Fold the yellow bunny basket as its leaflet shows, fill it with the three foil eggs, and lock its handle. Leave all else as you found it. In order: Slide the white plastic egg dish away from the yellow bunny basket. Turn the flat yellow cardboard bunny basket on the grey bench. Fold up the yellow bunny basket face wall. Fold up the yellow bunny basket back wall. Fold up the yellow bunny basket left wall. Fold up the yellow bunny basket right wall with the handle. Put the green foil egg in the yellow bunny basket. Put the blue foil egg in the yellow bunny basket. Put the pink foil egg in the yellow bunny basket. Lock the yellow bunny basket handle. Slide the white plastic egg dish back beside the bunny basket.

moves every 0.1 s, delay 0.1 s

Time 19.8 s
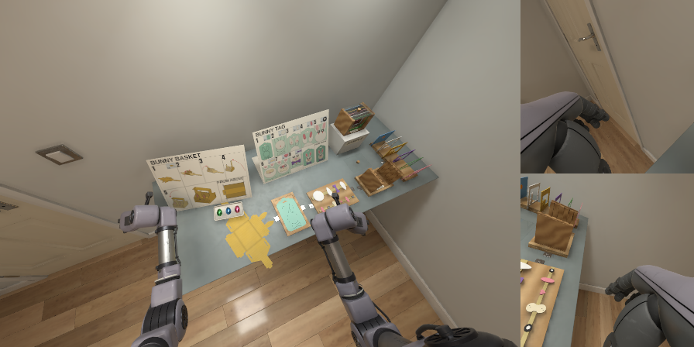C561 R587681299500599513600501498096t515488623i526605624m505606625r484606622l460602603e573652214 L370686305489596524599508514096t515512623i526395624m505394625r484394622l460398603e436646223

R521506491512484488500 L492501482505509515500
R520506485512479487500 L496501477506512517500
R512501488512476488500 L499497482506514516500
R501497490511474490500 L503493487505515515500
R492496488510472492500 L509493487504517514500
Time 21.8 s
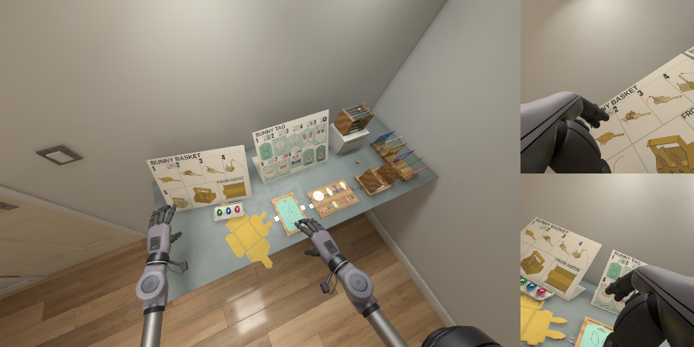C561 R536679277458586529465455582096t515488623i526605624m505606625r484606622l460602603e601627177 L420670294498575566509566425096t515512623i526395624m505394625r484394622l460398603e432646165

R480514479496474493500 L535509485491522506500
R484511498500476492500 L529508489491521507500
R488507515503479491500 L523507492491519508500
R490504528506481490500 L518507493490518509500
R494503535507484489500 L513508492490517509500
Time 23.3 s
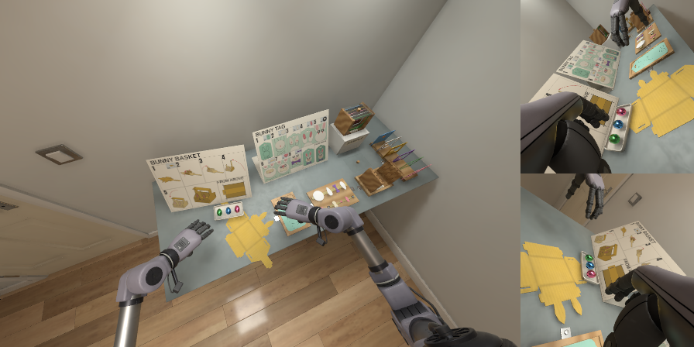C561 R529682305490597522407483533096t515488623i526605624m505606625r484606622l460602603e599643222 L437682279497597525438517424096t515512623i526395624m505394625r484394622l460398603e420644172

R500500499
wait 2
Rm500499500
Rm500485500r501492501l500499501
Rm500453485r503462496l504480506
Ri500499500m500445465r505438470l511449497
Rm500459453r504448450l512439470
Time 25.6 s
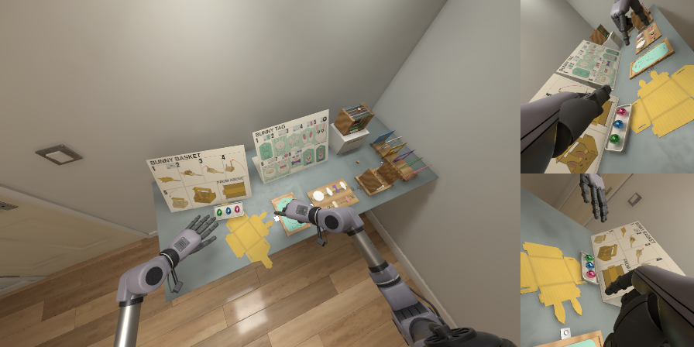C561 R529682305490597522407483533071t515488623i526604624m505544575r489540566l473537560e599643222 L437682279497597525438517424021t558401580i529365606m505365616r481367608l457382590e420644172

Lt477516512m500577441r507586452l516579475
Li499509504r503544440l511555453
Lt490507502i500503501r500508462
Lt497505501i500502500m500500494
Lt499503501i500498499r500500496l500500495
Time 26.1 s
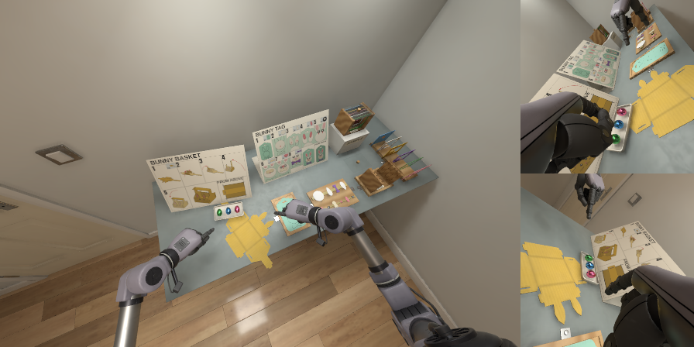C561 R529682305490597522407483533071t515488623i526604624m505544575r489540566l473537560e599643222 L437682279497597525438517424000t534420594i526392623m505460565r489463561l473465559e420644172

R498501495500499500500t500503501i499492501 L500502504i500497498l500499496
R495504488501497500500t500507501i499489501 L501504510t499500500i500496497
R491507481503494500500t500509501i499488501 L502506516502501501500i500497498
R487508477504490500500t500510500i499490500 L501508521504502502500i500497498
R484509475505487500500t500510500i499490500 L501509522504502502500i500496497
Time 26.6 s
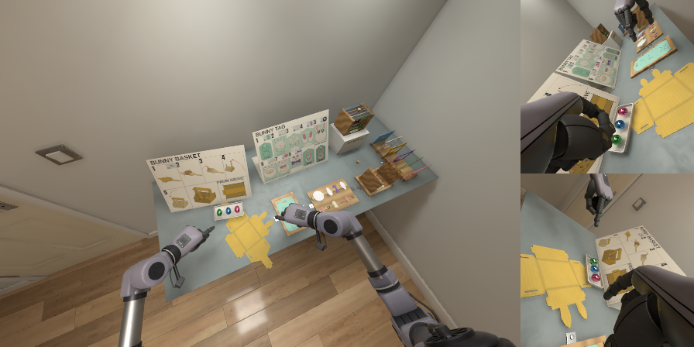C561 R526684299489596524405482526057t515496624i525592626m505544575r489540566l473537560e596645216 L438684284497596526437518425000t533422595i526394624m505460564r489463559l473464554e424647178

R482509477506485500500t500511500i500495500 L501509522504502502500i500496497
R483509479507484500500t500506500i500495500 L500509520505502502500i500496497
R485509480506485500500t500505500i500496500 L500510520505501503500i500496497
R485510480506485500500t500505500 L500510519505501503500i500496497
R485510480506485500500 L500510520505502502500i500496497
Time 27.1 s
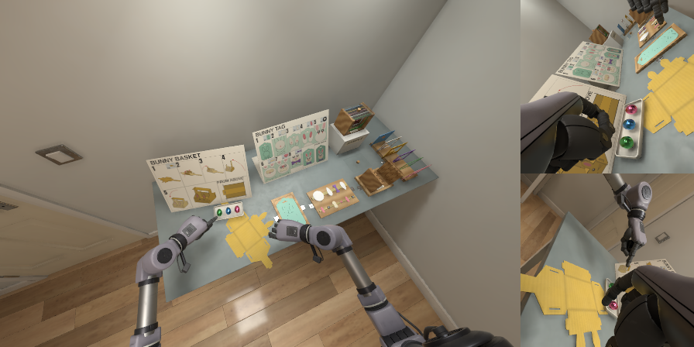C561 R516689287481593532402481496040t515508624i524582626m505544575r489540566l473537560e586647206 L438689296494594534433522429000t532422595i526394624m505460564r489463559l473464554e431650187

R485512479506485500500t500501500i500497500 L498511521505502502500i500496497
R485513478506485500500t500509500i499489499m500500498r500500498l500501498 L498513522505502502500i500496497
R486515474506485500500t500501500i500501500m500500499r500501500l500501500 L498516524504502503500i500496497
R487518471505486500500i500504500r500500501 L497518527504501503500i500496497
R490520471504489500500m500500501r500500501l500500501 L496519528504501502500i500496497
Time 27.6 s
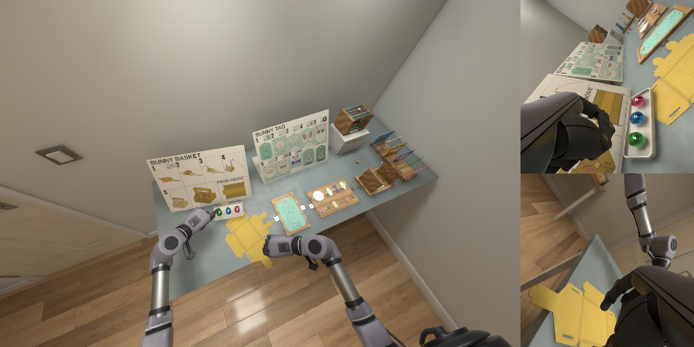C561 R508696274472589536407484466031t515514624i523577625m505544573r489540565l473538559e575647196 L437696309491590543429525434000t532422595i526394624m505460564r489463559l473464554e435651199

R493519472503492500500 L495519527i500496497
R497516478 L495516521501500501500i500496497
R499511484 L496511514i500496497
R500506491 L498506508i500496497
R500502497500499500500 L500502503i500496497
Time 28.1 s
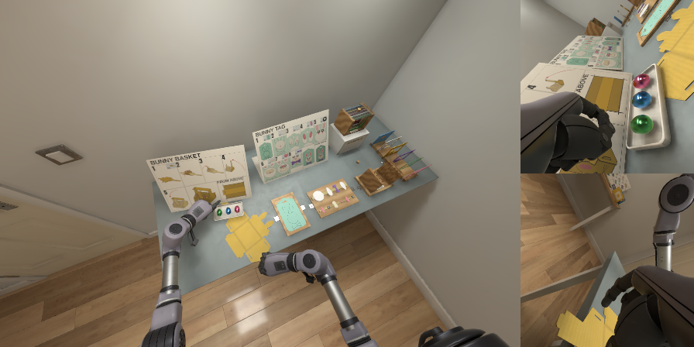C561 R505704262468587537411486457035t515512624i524581625m505544574r489540566l473538560e571645188 L434705321490589546428526435000t532422595i526394624m505460564r489463559l473464554e436649211

Li500496497
R500500500 Li500496497
Li500496497
Li500496497
Li500496497
R500500501 Li500496497
Li500496497
Li500496497
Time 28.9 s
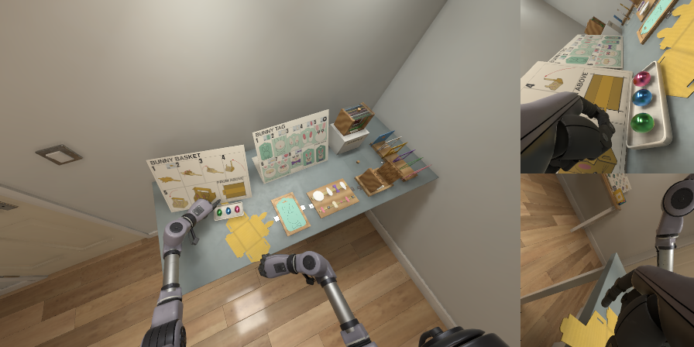C561 R505705262468587536411486456035t515512624i524581625m505544574r489540566l473538560e571645189 L435705321490588546428526435000t532422595i526394624m505460564r489463559l473464554e436650211

Li500496497
Li500496497
R500501500 Li500496497
R500508500 L499502503i500496497
R501516500 L499505506i500496497
R501518500 L499505509i500496497
R500517500 L499506509i500496497
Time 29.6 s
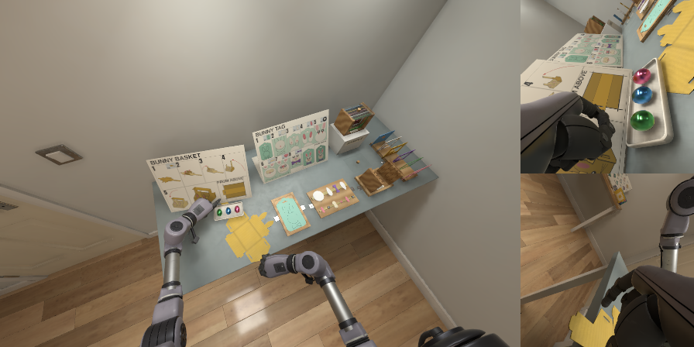C561 R505710262468587536411486456035t515512624i524581625m505544574r489540566l473538560e571646190 L434707324490588546429526435000t532422595i526394624m505460564r489463559l473464554e436649214

R500513500 L499506508i500496497
R500508500 L499505507i500496497
R500504500 Li500496497
Li500496497
Li500496497
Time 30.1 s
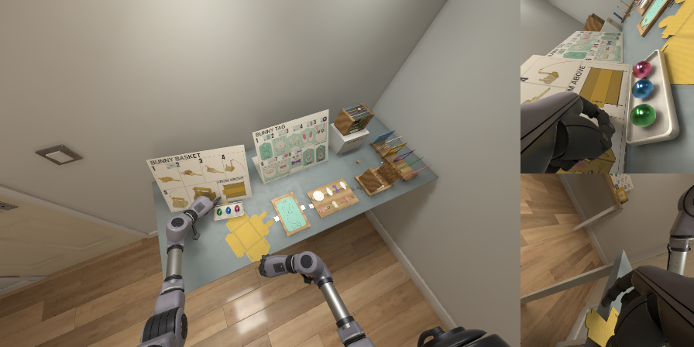C561 R505715262468587536411486456035t515512624i524581625m505544574r489540566l473538560e570646191 L434709326490588546428526435000t532422595i526394624m505460564r489463559l473464554e436648218

Li500496497
Li501496497
Li501495496
hold
Li500497496
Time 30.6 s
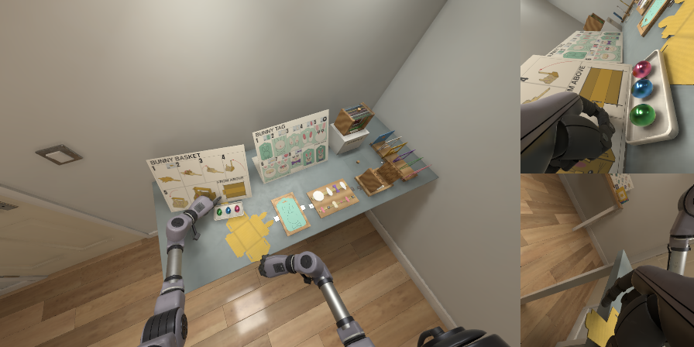C561 R505714262468587536411486456035t515512624i524581625m505544574r489540566l473538560e570646191 L434709326490588546428526435000t532422595i526390622m505460564r489463559l473464554e436648218

Li500499499
hold
Li500501501
Li500501501
hold
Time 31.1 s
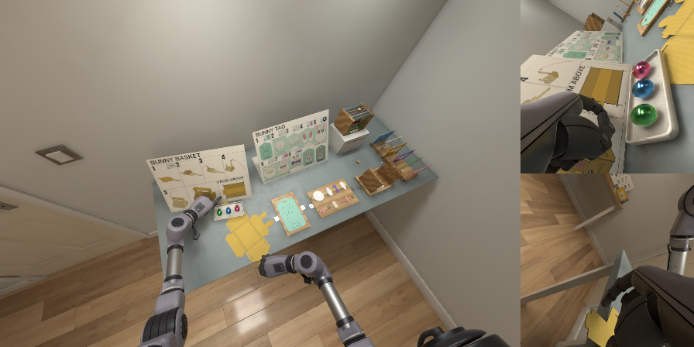C561 R505714262468587536411486456035t515512624i524581625m505544574r489540566l473538560e570646191 L434709326490588546429526435000t532422595i526390621m505460564r489463559l473464554e436648218

hold
hold
hold
hold
hold
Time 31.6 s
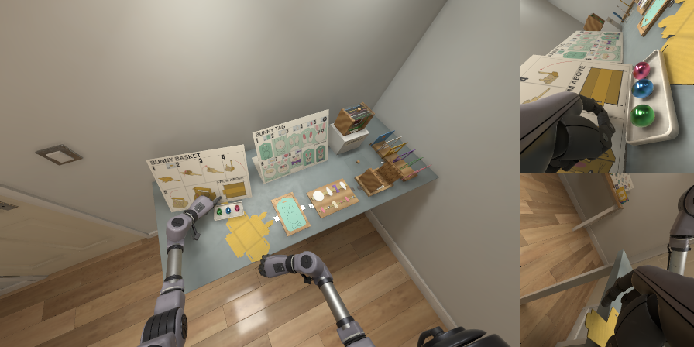C561 R505714262468587536411486456035t515512624i524581625m505544574r489540566l473538560e570646191 L434709326490588546428526435000t532422595i526390621m505460564r489463559l473464554e436648218

hold
hold
hold
hold
hold
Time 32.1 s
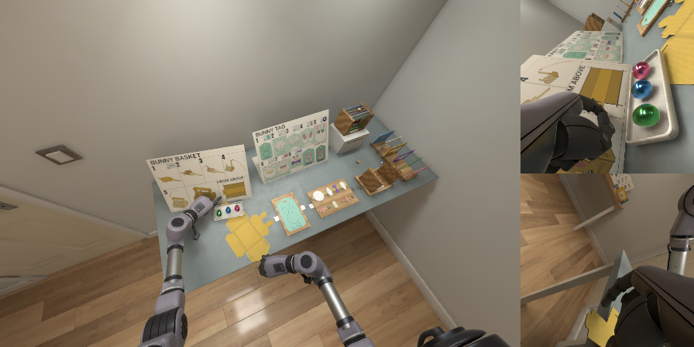C561 R505714262468587536411486456035t515512624i524581625m505544574r489540566l473538560e570646191 L434709326490588546428526435000t532422595i526390621m505460564r489463559l473464554e436648218

hold
hold
hold
hold
hold
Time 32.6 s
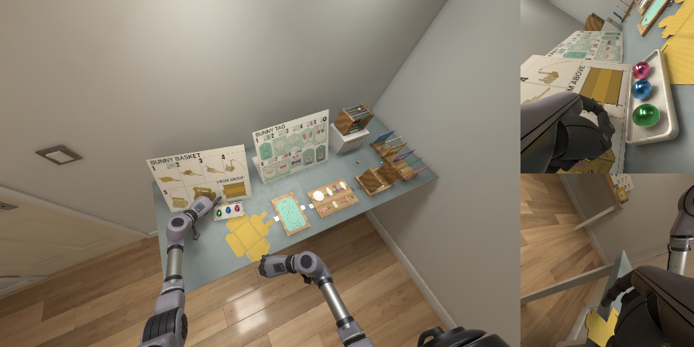C561 R505714262468587536411486456035t515512624i524581625m505544574r489540566l473538560e570646191 L434709326490588546428526435000t532422595i526390621m505460564r489463559l473464554e436648218

hold
hold
hold
hold
hold
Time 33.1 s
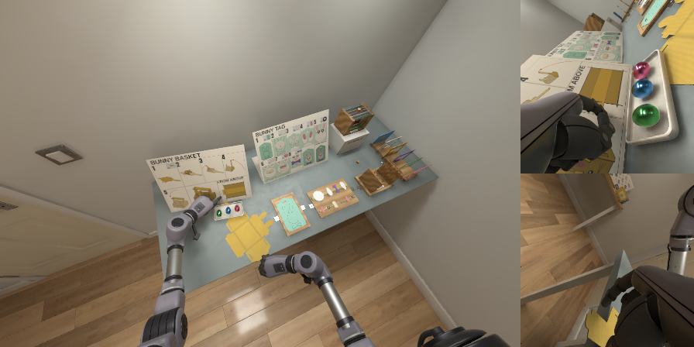C561 R505714262468587536411486456035t515512624i524581625m505544574r489540566l473538560e570646191 L434709326490588546428526435000t532422595i526390621m505460564r489463559l473464554e436648218

hold
hold
hold
hold
hold
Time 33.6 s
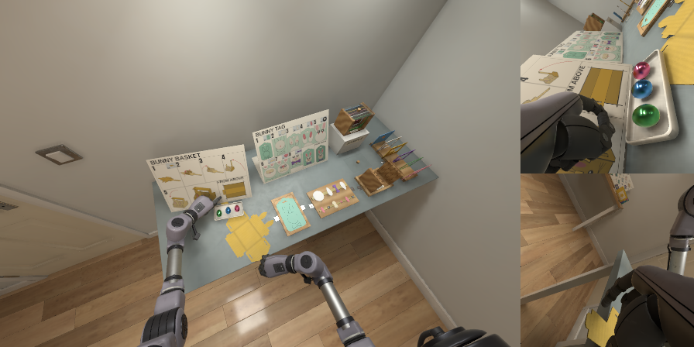C561 R505714262468587536411486456035t515512624i524581625m505544574r489540566l473538560e570646191 L434709326490588546428526435000t532422595i526390621m505460564r489463559l473464554e436648218

hold
hold
hold
hold
hold
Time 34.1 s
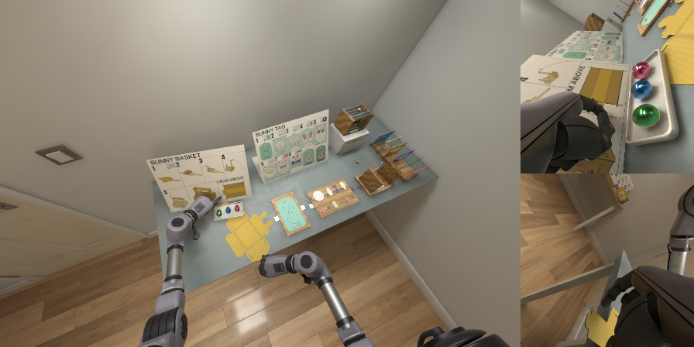C561 R505714262468587536411486456035t515512624i524581625m505544574r489540566l473538560e570646191 L434709326490588546428526435000t532422595i526390621m505460564r489463559l473464554e436648218

hold
hold
hold
hold
hold
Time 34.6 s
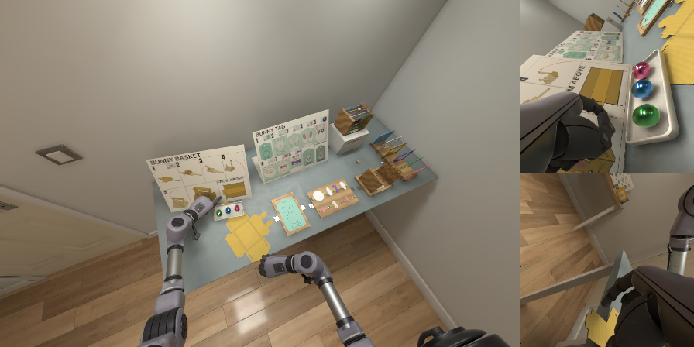C561 R505714262468587536411486456035t515512624i524581625m505544574r489540566l473538560e570646191 L434709326490588546428526435000t532422595i526390621m505460564r489463559l473464554e436648218

hold
hold
hold
hold
hold
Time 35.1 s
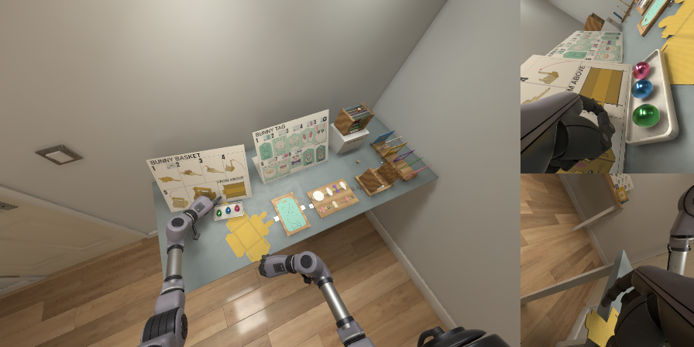C561 R505714262468587536411486456035t515512624i524581625m505544574r489540566l473538560e570646191 L434709326490588546428526435000t532422595i526390621m505460564r489463559l473464554e436648218

hold
hold
hold
hold
hold
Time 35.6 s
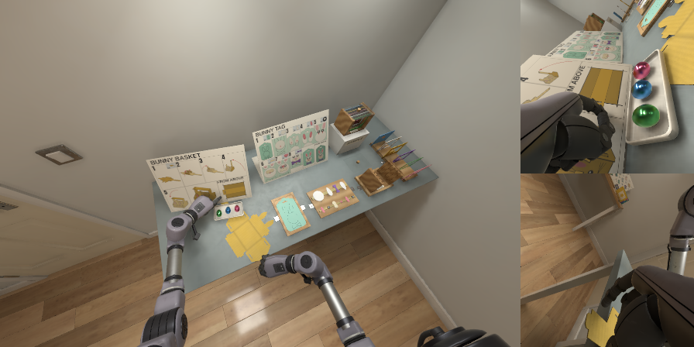C561 R505714262468587536411486456035t515512624i524581625m505544574r489540566l473538560e570646191 L434709326490588546428526435000t532422595i526390621m505460564r489463559l473464554e436648218

hold
hold
hold
hold
hold
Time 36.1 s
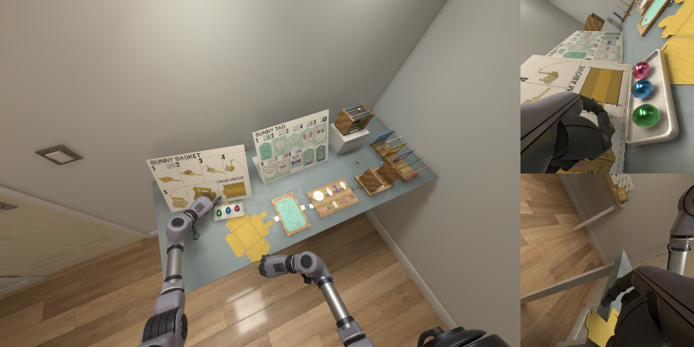C561 R505714262468587536411486456035t515512624i524581625m505544574r489540566l473538560e570646191 L434709326490588546428526435000t532422595i526390621m505460564r489463559l473464554e436648218

hold
hold
hold
hold
hold
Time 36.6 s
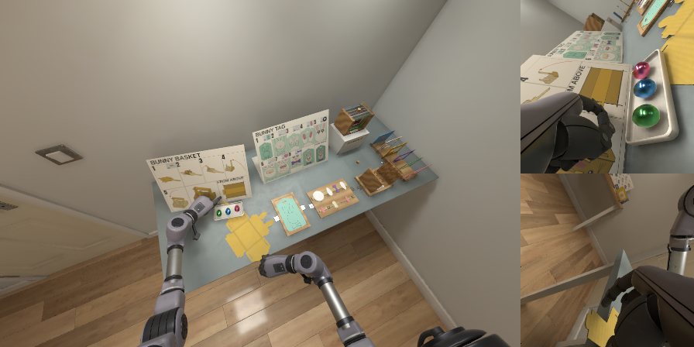C561 R505714262468587536411486456035t515512624i524581625m505544574r489540566l473538560e570646191 L434709326490588546428526435000t532422595i526390621m505460564r489463559l473464554e436648218

R500501500t500504500i500497500
R500502500t500506500i500495500
hold
R500501501t500504500i500495500
Rt500503500i500495500
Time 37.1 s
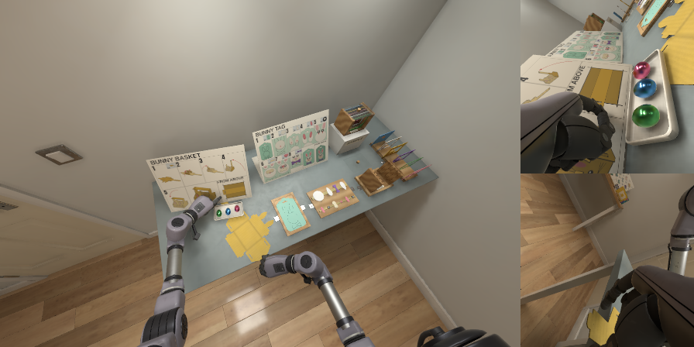C561 R505715262468587536411486456027t515518624i523576625m505544574r489540566l473538560e570646191 L434709326490588546428526435000t532422595i526390621m505460564r489463559l473464554e436648218

Rt500503500i500495500
Rt500503500i500495500
Rt500504500i500496500
Rt500504500i500496500
Rt500504500i500495500
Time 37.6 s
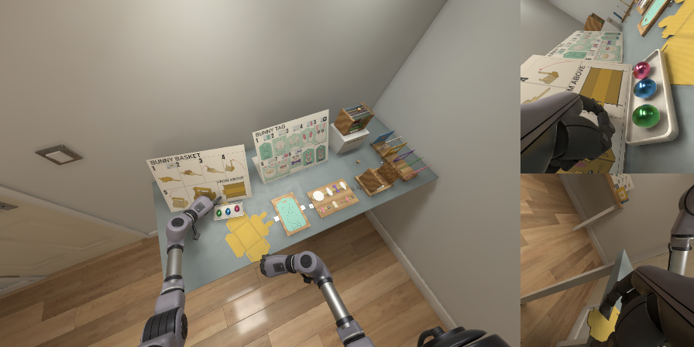C561 R505715262468587536411486456019t515522624i522569626m505544574r489540566l473538560e570647191 L434709326490588546428526435000t532422595i526390621m505460564r489463559l473464554e436648218

Rt499500500i500498500
Rt500507498i499494498m500500499r500500499l500500499
Rt501515497i499487496m500500497r500500497l500500497
Rt502521495i498482494
Rt502515496i499487496m500500497r500500497l500500497
